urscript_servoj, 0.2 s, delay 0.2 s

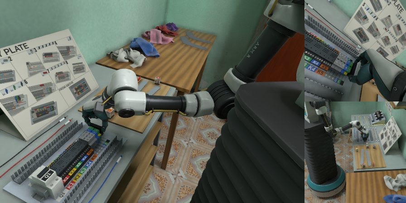R joints 5 8 91 -15 -67 39, 464 -338 838, -1 0 -100, 81 -58 -1, 28, tips 15 16 124, 14 74 126, 7 45 63, -10 43 56, -22 42 51. Torso joints 441. Base. Camera 437 194 1322, -25 -78 -57, -97 22 11
servoj([0.0954, 0.1368, 1.5807, -0.2549, -1.1686, 0.6815])
rq_move(181)
set_thumb([0.015, 0.016, 0.124])
set_index([0.014, 0.074, 0.126])
set_middle([0.007, 0.045, 0.063])
set_ring([-0.010, 0.043, 0.056])
set_little([-0.022, 0.042, 0.051])
set_torso([0.441])
set_base([0.000, 0.000, 0.0000])

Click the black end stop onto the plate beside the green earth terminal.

servoj([0.0934, 0.1274, 1.5703, -0.2742, -1.1529, 0.7020])
rq_move(221)
set_thumb([0.017, 0.042, 0.119])
set_index([0.018, 0.048, 0.118])
set_middle([0.007, 0.044, 0.063])
